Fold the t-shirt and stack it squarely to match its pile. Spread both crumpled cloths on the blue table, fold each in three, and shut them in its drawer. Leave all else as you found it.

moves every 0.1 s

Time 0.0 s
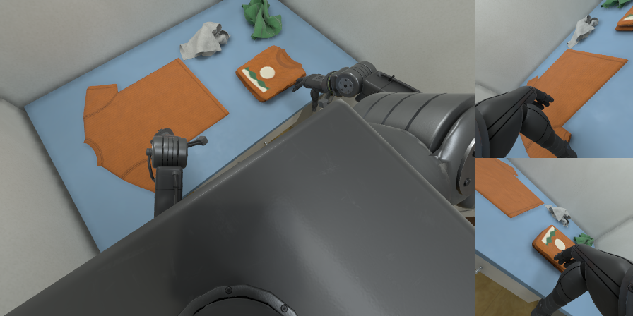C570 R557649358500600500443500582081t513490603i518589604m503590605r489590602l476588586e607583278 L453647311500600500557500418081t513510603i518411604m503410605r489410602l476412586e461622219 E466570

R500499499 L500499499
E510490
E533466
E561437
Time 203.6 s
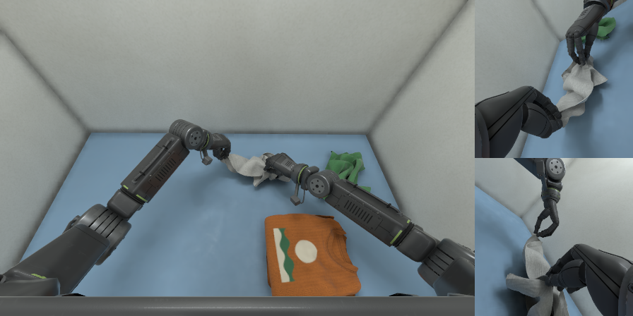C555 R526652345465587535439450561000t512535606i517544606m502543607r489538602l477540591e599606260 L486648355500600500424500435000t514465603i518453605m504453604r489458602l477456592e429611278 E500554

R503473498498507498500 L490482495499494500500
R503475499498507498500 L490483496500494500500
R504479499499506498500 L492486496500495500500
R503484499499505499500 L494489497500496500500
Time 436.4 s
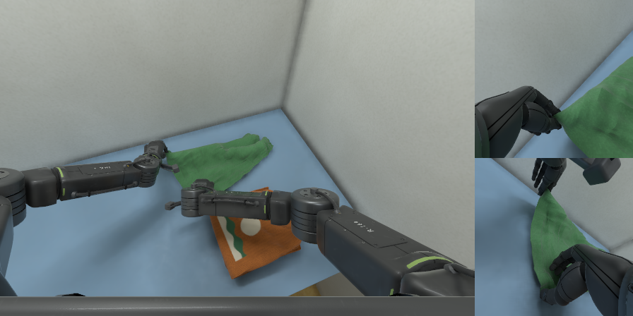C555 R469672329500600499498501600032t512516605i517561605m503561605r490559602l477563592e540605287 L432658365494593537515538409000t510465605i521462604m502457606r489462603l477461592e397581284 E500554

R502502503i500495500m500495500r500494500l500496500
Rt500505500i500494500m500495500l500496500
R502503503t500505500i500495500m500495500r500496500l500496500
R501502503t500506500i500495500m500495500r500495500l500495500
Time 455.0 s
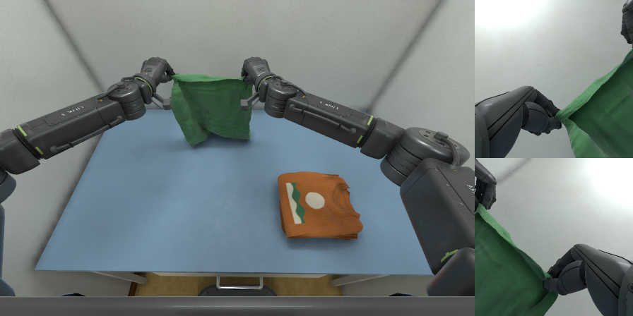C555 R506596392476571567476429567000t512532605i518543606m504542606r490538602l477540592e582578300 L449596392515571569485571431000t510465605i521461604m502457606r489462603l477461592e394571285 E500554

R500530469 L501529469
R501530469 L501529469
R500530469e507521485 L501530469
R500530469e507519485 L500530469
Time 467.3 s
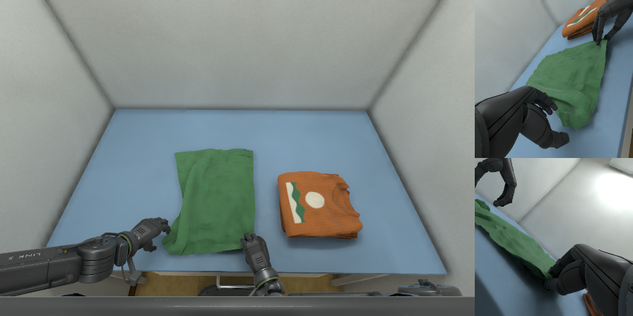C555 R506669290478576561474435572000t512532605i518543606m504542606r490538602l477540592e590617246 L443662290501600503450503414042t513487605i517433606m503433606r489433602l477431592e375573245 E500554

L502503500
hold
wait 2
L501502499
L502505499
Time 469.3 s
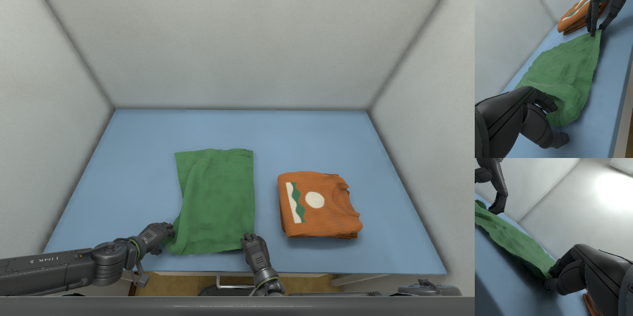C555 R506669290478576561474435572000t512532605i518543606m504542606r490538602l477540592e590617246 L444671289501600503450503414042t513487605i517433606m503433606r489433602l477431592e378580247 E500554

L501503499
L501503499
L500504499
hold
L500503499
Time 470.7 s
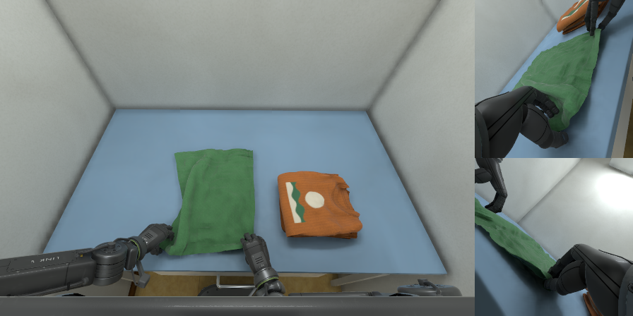C555 R506669290478576561474435572000t512532605i518543606m504542606r490538602l477540592e589618246 L444672289501600502450503414032t512486605i517443606m504441605r489441602l477440592e378581247 E500554

Lt500494500i500506500m500505500r500505500l500505500
Lt500493500i500507500m500505500r500505500l500505500
Li500507500m500505500r500506500l500505500
L501502501t500491500i500507500m500505500r500506500l500505500
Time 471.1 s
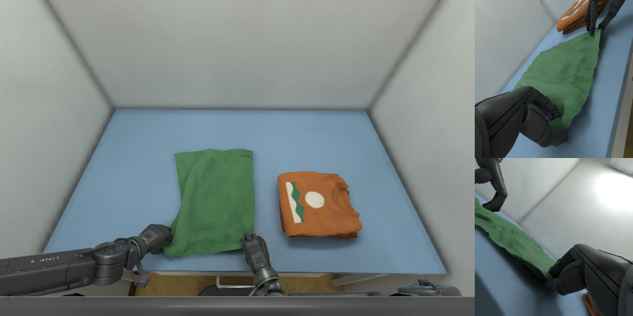C555 R506669290478576561474435572000t512532605i518543606m504542606r490538602l477540592e589618246 L444672289501600502450503414023t512484605i517450606m504447605r489448602l476446592e378581247 E500554

Lt501491499i500507499m500505499r500506500l500505500
Lt501491499i500508499m500505500r500506500l500505500
Lt501490499i500507499m500505500r500506500l500506500
Li500505499m500504500r500506500l501506500
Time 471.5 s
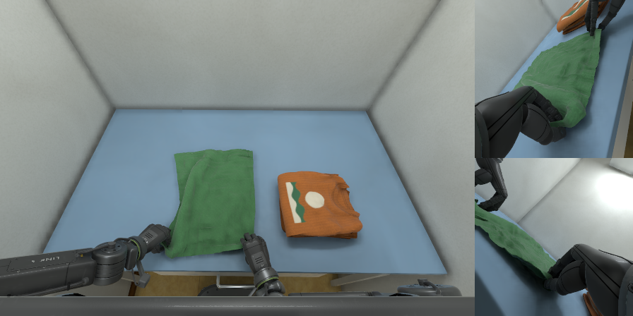C555 R506669290478576561474435572000t512532605i518543606m504542606r490538602l477540592e589618246 L444672289501600503450503414010t513478605i518458606m504454605r489455603l476453592e378581247 E500554

L500501500t500493500i500505499m500505500r500506500l501506500
Lt500493500m500505500r500506500l501506500
L500502500t500493499m500505500l500505500
Lt500492500m500505500
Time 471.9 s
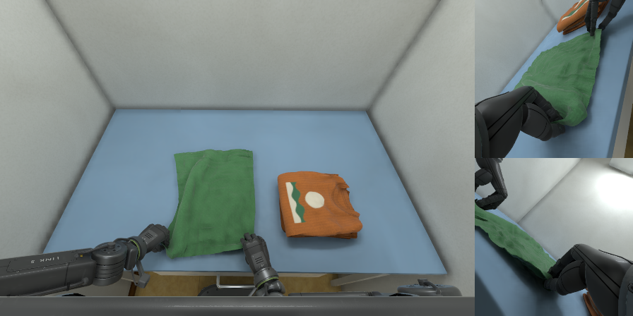C555 R506669290478576561474435572000t512532605i518543606m504542606r490538602l477540592e589617246 L444672289501600503450503414002t513474605i518461604m504459605r489461603l477459592e378581247 E500554

Lt500491499
Lt500490499
Lt500490499
Lt501487497i499504499m500502499
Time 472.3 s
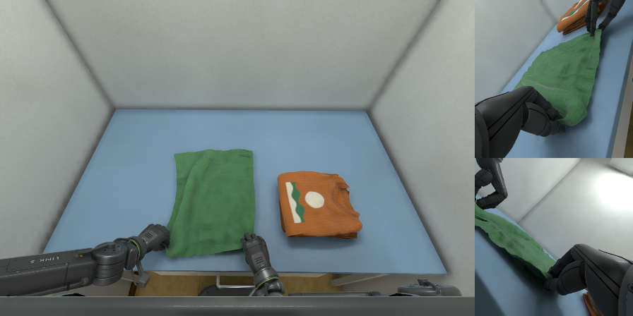C555 R506669290478576561474435572000t512532605i518543606m504542606r490538602l477540592e589618246 L444671289501600503450503414000t512472607i518460605m503461606r489462603l477460592e378581247 E500554

Lt501482494i499507497m500504498
Lt502478492i499510496m500505497
L501502501
Li498510496
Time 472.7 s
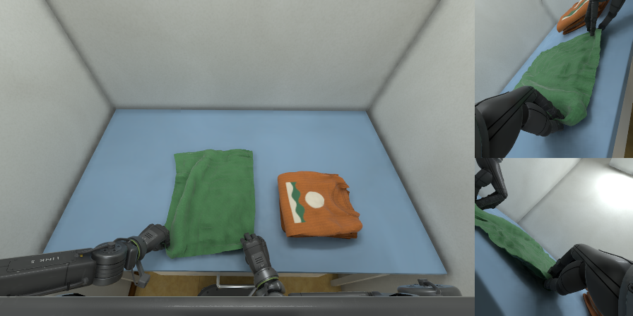C555 R506669290478576561474435572000t512532605i518543606m504542606r490538602l477540592e589618246 L444672289501600503450503414000t512469606i521461605m502462605r489462603l477460592e378581247 E500554

hold
Li495507497
L501502501
Li497508496
L500503501i499509496
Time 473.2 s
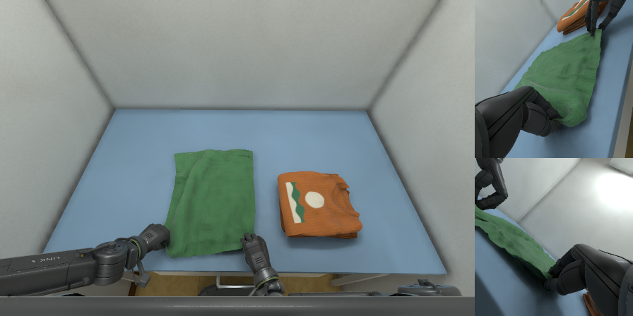C555 R506669290478576561474435572000t512532605i518543606m504542606r490538602l477540592e589617246 L445672289501600503450503414000t510469605i517459605m502462605r489462603l477460592e378581247 E500554

hold
hold
L501502501
hold
hold
hold
L500503500
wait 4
L500498500501500499500
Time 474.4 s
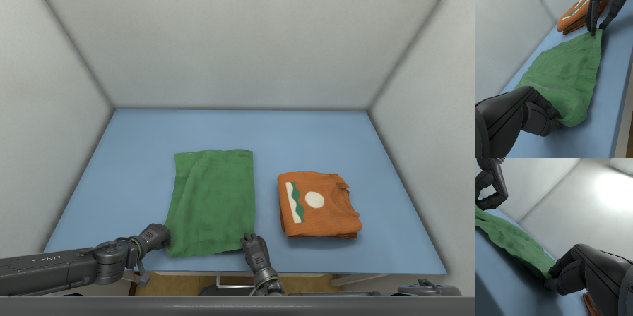C555 R506669290478576561474435572000t512532605i518543606m504542606r490538602l477540592e589618246 L445672290501600503450503414000t511468605i518459605m502462605r489462603l477460592e378581247 E500554

L499497500502499498500
L497492499505498497500
L496488498507498496500
L495485497509498495500
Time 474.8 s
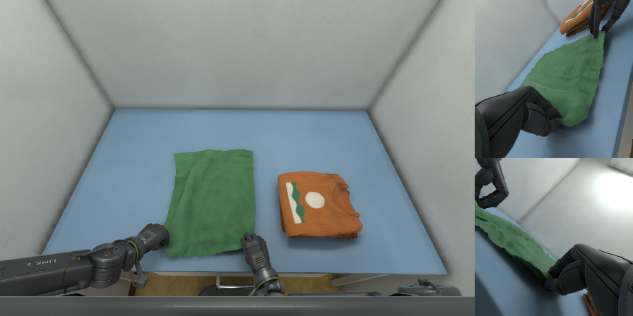C555 R506669290478576561474435572000t512532605i518543606m504542606r490538602l477540592e590617246 L444670290503600506451507413000t511468605i518459605m502462605r489462603l477460592e377580245 E500554

L494486496510497495500
L493491496511496495500
L493494496511495495500
L493497495511495494500
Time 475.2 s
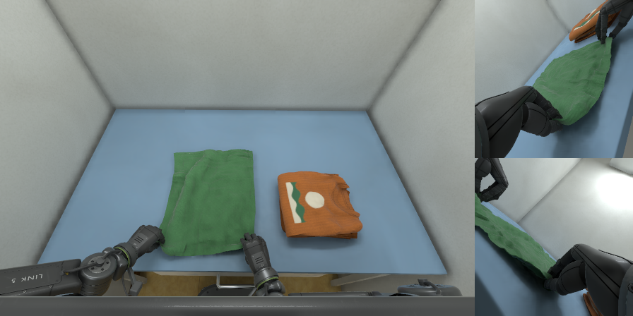C555 R506669290478576561474435572000t512532605i518543606m504542606r490538602l477540592e590617246 L442666289509598518455520413000t511468605i518459605m502462605r489462603l477460592e376578241 E500554

L492499494511495495500
L492499494511495495500
L492499494512495495500
L491499494512496495500
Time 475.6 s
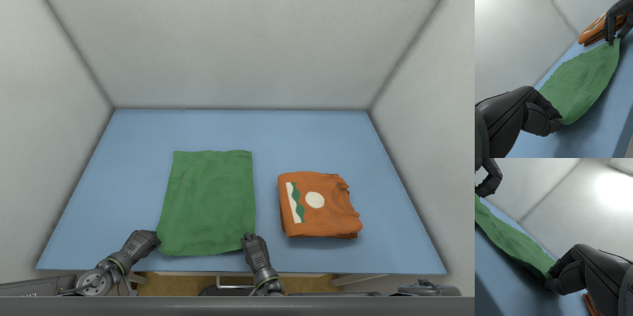C555 R506669290478576561474435572000t512532605i518543606m504542606r490538602l477540592e590617246 L439666288513594531462533414000t511468605i518459605m502462605r489462603l477460592e376578238 E500554

L491500494512496495500
L491500494510496496500
L493500495509496496500
L494500495507497497500
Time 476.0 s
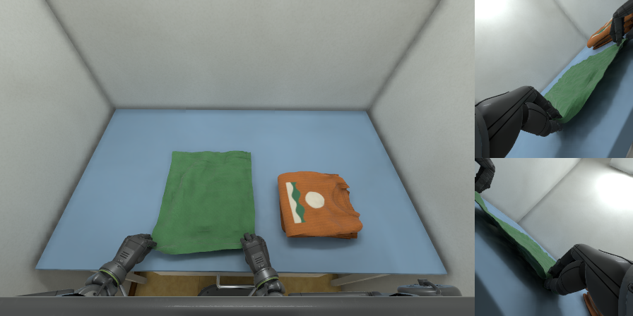C555 R506669290478576561474435572000t512532605i518543606m504542606r490538602l477540592e590618246 L437666287516590541467544417000t511468605i518459605m502462605r489462603l477460592e376579236 E500554

L496500496506498497500
hold
hold
L499500499
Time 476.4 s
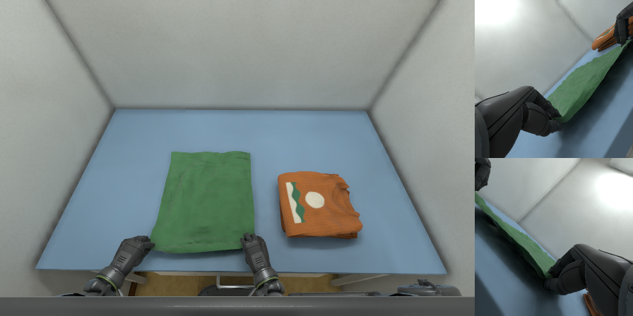C555 R505669290477576561474435572000t512532605i518543606m504542606r490538602l477540592e589618246 L436666286518586547470550419000t511468605i518459605m502462605r489462603l477460592e377580235 E500554

hold
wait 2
R502500498 L500501498501499500500
L500502497502499500500
R502500496 L501504496503500500500
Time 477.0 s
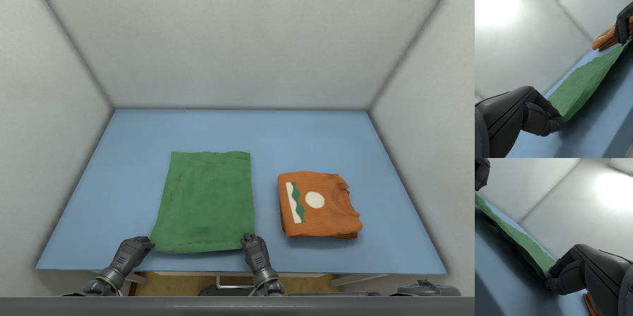C555 R505669290477576561475435572000t512532605i518543606m504542606r490538602l477540592e590618246 L435666286518586548471551419000t511468605i518459605m502462605r489462603l477460592e377581235 E500554

R502499495 L501505495504500500500
R502499494 L501506494505500499500
R502499494 L501506493505500499500
L501505494505500499500
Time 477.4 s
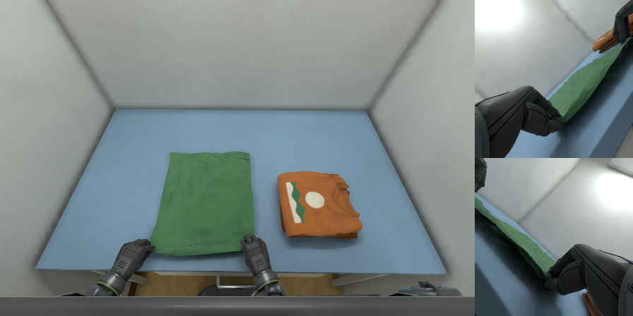C555 R506669289477576561474435572000t512532605i518543606m504542606r490538602l477540592e590618245 L436668284519583552472556422000t511468605i518459605m502462605r489462603l477460592e378584234 E500554

R501499496 L501504495
L501503497502500500500
L501501498
hold
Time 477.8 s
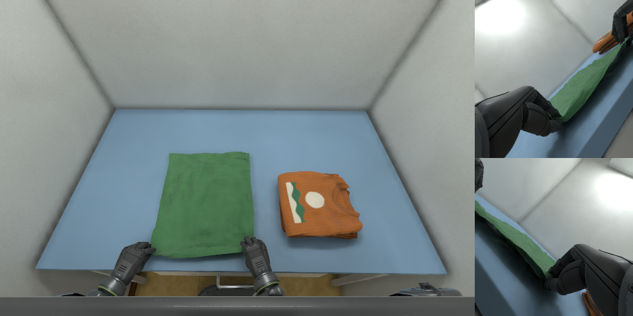C555 R506669288478576561474435572000t512532605i518543606m504542606r490538602l477540592e590618245 L436669283520581555472558424000t511468605i518459605m502462605r489462603l477460592e379586233 E500554

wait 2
Lt503482494
Rt501510496i499496498m500500498r499505500l499504500 Lt502489496i500504498m501499500r500495500l499496500
Rt501499499i500506500m499508500r499513500l498513501 Lt502501499i500493501m501489501r499489500l499489501
Rt500491500i500512501m500510500r499515501l498518501 Lt501509499i500486501m500483501r500484500l499483500
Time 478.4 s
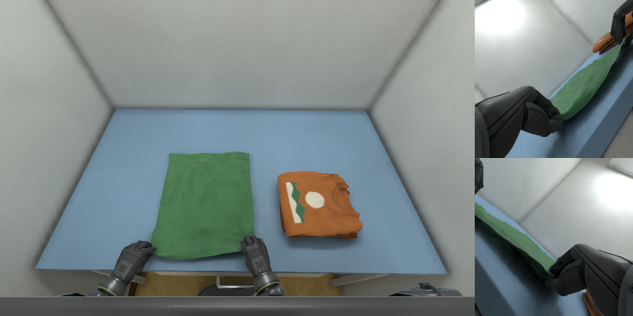C555 R506669288478576561474435572002t513532604i518546606m504547606r489545602l476547593e590618245 L436669283519581555472558424000t513468605i518455606m503456605r489455602l476454593e379585233 E500554

Rt500489500i500515500m500511499r500515501l500513500 Lt500511499i499485500m501487500r500489500l500487500
Rt500490500i500510499m500509499r501509500l501506499 Lm501490500r501493499l501494499
Rt500496500i500504499m500505500l501503499 Lt500504500i500495499r501495500l501495499
Li500499500
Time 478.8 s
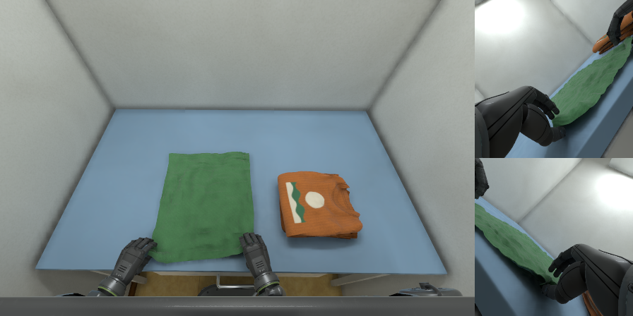C555 R506669288478576561474435572022t513522604i518557605m504556605r489557603l476557592e590618245 L436669283519581555472558424022t512478604i518443605m504444606r489446602l476444592e379585233 E500554

Ri500499500 Lm500499500
Ll500499500
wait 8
L500500500
hold
hold
hold
R502500497t500498500i500503500m500502500r500503500l500503500 L500500498t500502500i500498500m500498500r500497500l500498500
R502500495 L499500495
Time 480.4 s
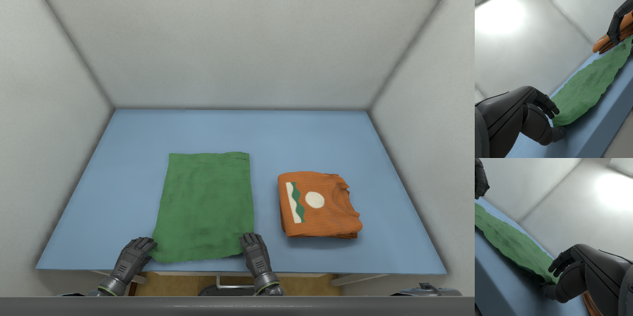C555 R506669287478576561474435572024t513521605i518558605m504558606r490558603l476560592e590618245 L436669283519581555472558424024t513479604i518442606m504442606r490442602l477440591e379585233 E500554

R503500492t500498500i500502500 L498499492t500502500
R504499489e503499490 L497499490
R504499487t500499500e504499486 L497499488
R504498485e505499484 L497498486
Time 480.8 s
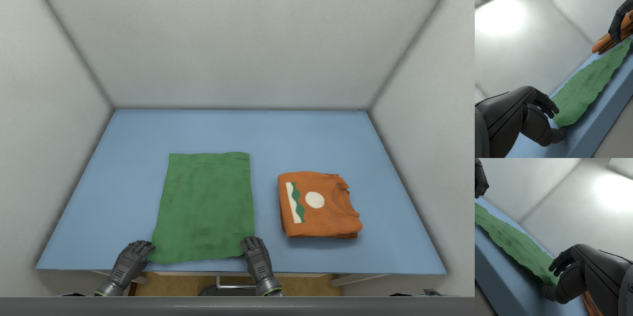C555 R507669284478576561474435572026t512520605i518559605m504559606r490560603l476561592e591617242 L435669280519581555472558424027t512480604i518441606m504441606r490440602l477439591e379585232 E500554

R504495484498500499500e506498486 L497495485499500500500
R504492483496500498500 L497491485497500501500
R503485485493500497500 L498485487496500501500
R502479489492500496500 L499479491494500502500
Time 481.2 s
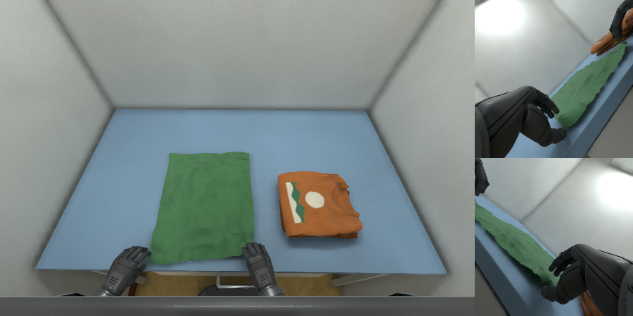C555 R508666279479580557473440575027t512520605i518559605m504559606r490560603l476561592e593616238 L433666276519583552471556422027t512480604i518441606m504441606r490440602l477439591e377581232 E500554

R501473496491500497500 L500473497494499502500
R499469503492501497500 L502469505494498502500
R498468510492502497500 L503468512494497502500
R497469515493503497500e500500497 L504469518494497502500
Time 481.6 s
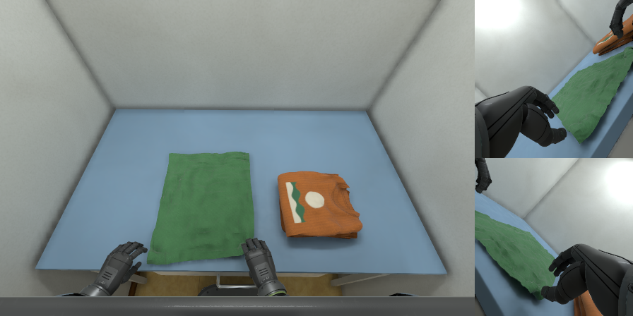C555 R508657280483585549472448581027t512520605i518559605m504559606r490560603l476561592e596614238 L434657277515587547472549417027t512480604i518441606m504441606r490440602l477439591e374572233 E500554

R497474520493503498500e496503498 L504474522493497502500
R497480524492504498500e492505497 L505479527493497502500
R497485531492504498500e489507503 L505484533493496502500
R497487538492505498500 L505487539493496502500
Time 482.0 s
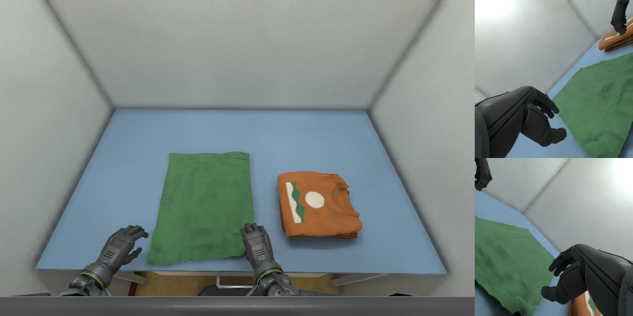C555 R506650288488590542474456586027t512520605i518559605m504559606r490560603l476561592e594616237 L435650286512591540474541413027t512480604i518441606m504441606r490440602l477439591e373567236 E500554

R497489546492505498500 L504489546493496502500
R498489552492505498500e480510521 L504489551493496501500
R498491556492504498500e478509526 L505490555493495501500
R498492559492504498500e478506531 L505491557493495501500
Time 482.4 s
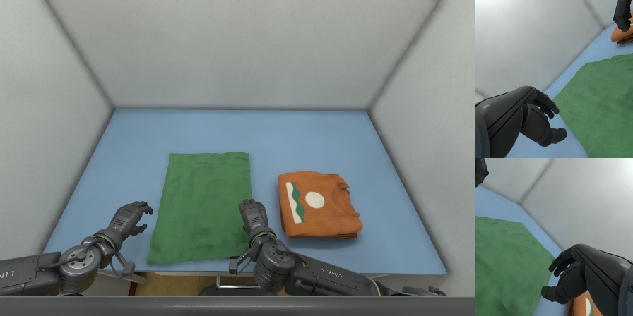C555 R506648302491593535478464591027t512520605i518559605m504559606r490560603l476561592e588619243 L435648300509594534478535409027t512480604i518441606m504441606r490440602l477439591e373568239 E500554

R498493559492504498500e478503539 L505492558493495502500
R498494559492505498500e478499542 L504493558493495502500
R499495557492505499500e478497542 L504495557493495502500
R499497556493505499500e478495540 L504497556494495501500
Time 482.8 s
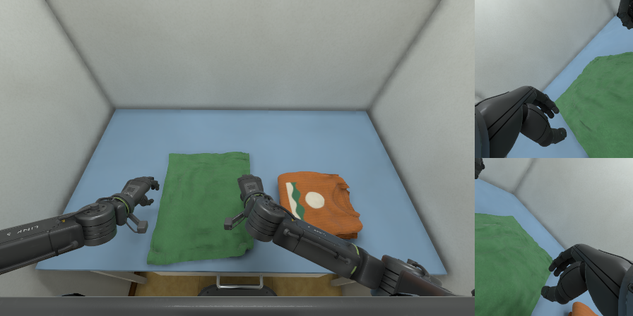C555 R505646323495597525482474595027t512520605i518559605m504559606r490560603l476561592e581619256 L436646321504597525483526405027t512480604i518441606m504441606r490440602l477439591e376575245 E500554

R499499556494505499500e478494538 L505499555494495501500
R499501556494506499500e476493537 L505501556494495500500
R499503558494506500500e475491537 L504502558494494501500e521518541
R500504559495506500500 L504504560495494500500e524516544
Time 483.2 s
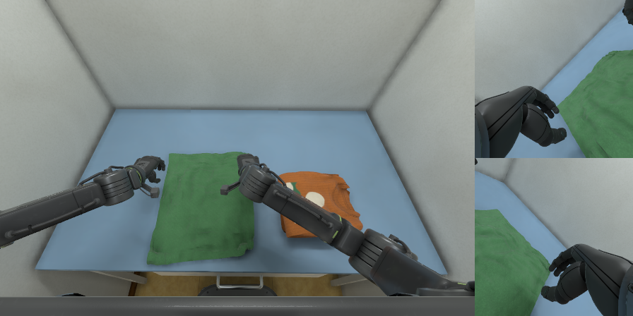C555 R504647341498598518488482598027t512520605i518559605m504559606r490560603l476561592e573617268 L437647339503598519488519403027t512480604i518441606m504441606r490440602l477439591e381582257 E500554

R500506559495506500500 L504506559495494501500
R500508557495506500500e474482537 L504507558495494501500
R500509553495506500500e473480536 L503508554495494501500
R501510549495506499500e473479533 L503509550495494501500
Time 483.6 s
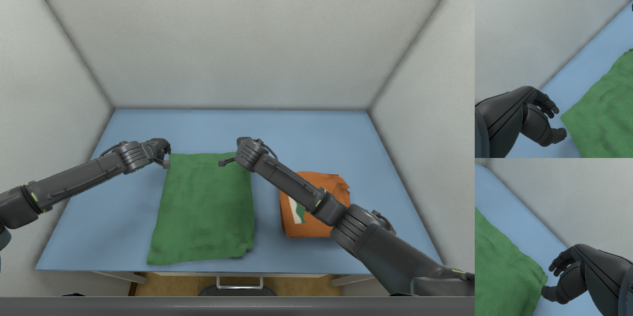C555 R504650359499599512494488599027t512520605i518559605m504559606r490560603l476561592e565612279 L438649357501599513494513401027t512480604i518441606m504441606r490440602l477439591e390586270 E500554

R501510542495506499500 L502511543495494501500
R501511536496505499500 L502512536495495501500
R501513529496504500500 L501514529496496501500
R501516524 L501516523497498500500
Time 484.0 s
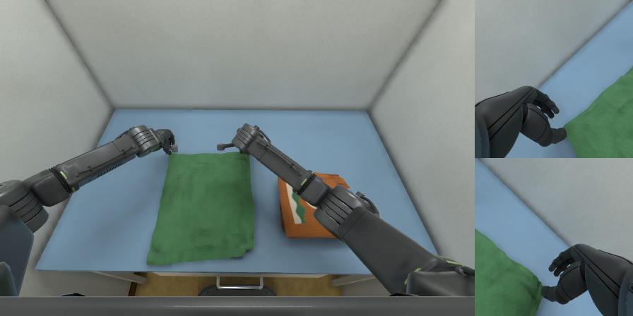C555 R504654371500600506499494600027t512520605i518559605m504559606r490560603l476561592e556606287 L438654369500600507499507400027t512480604i518441606m504441606r490440602l477439591e399588280 E500554

R501518518498501500500 L501517518498499500500
R501518514499500500500 L501518514
R501517510499500500500 L501517510499500501500
R501515507 L501515507
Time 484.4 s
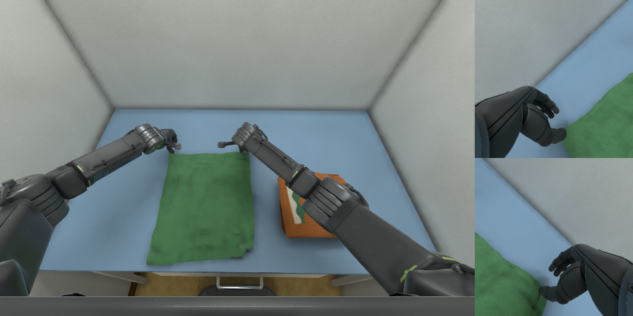C555 R504660376500600504500496600027t512520605i518559605m504559606r490560603l476561592e550603290 L438660374500600505500505400027t512480604i518441606m504441606r490440602l477439591e406590285 E500554

R501512504499500500500 L500512503499500500500
R501509502 L501509501
L500505500
hold
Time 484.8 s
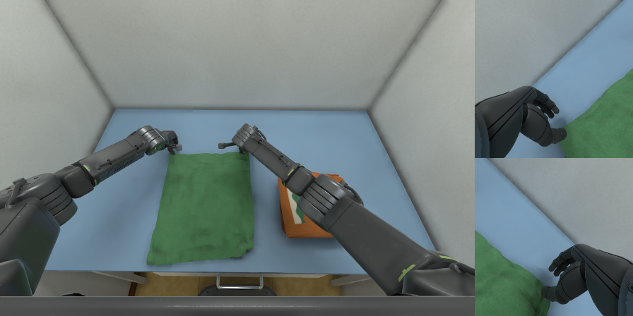C555 R504663377500600503500497600027t512520605i518559605m504559606r490560603l476561592e547602291 L438663375501600504500504400027t512480604i518441606m504441606r490440602l477439591e408592286 E500554

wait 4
R501499498
L502498498
hold
hold
L501499498
hold
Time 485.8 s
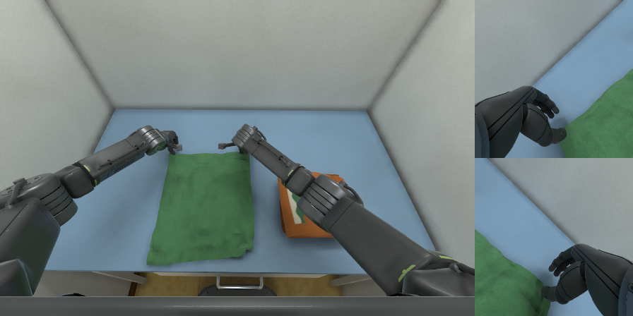C555 R504663377500600503500497600027t512520605i518559605m504559606r490560603l476561592e547602291 L438663375501600504500504400027t512480604i518441606m504441606r490440602l477439591e409592286 E500554

hold
R502501498 L501502499
R502504498 L501505499500500501500
R502509498 L501510499
R501512498e494496503 L501513498
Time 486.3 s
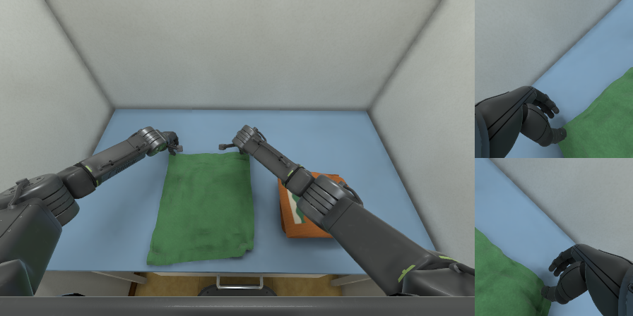C555 R504665377500600503500497600027t512520605i518559605m504559606r490560603l476561592e546602291 L439664375500600504500504400027t512480604i518441606m504441606r490440602l477439591e409592286 E500554

R501514498e494495504 L500515498
R502514498e494494504 L501515498
R502512498e493494504 L501513499
R502509498e493494503 L501510499
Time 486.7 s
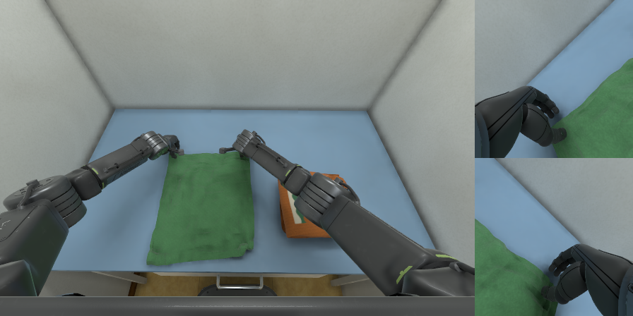C555 R504669376500600503500497600027t512520605i518559605m504559606r490560603l476561592e545601292 L438669375500600504500504400027t512480604i518441606m504441606r490440602l477439591e412594286 E500554

R502505498 L501506499
hold
R501500499
hold
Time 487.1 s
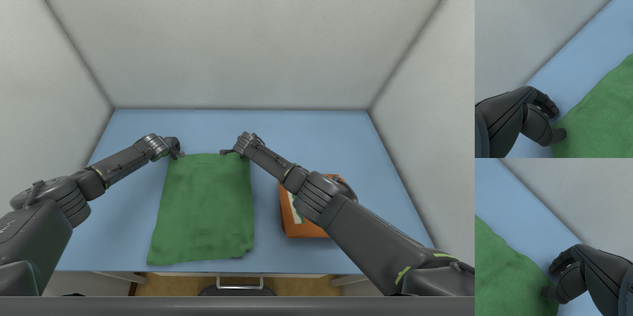C555 R504671376500600503500497600027t512520605i518559605m504559606r490560603l476561592e544600293 L438671375500600504500504400027t512480604i518441606m504441606r490440602l477439591e413595287 E500554

hold
R501499498
hold
R502501498 L501501499
L501502499
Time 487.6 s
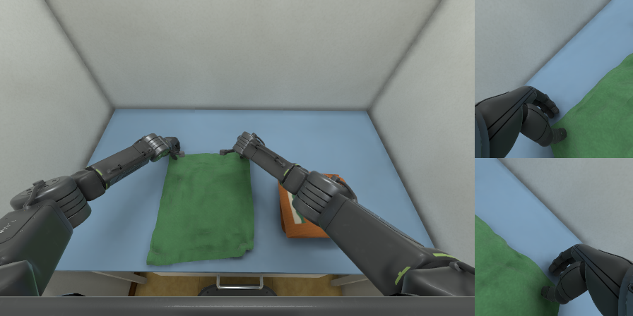C555 R504671377500600503500497600027t512520605i518559605m504559606r490560603l476561592e544600293 L438671375500600504500504400027t512480604i518441606m504441606r490440602l477439591e413595287 E500554

R501501499 L501504499499500500500
L501504498
R501501499
R501502499 L500503499
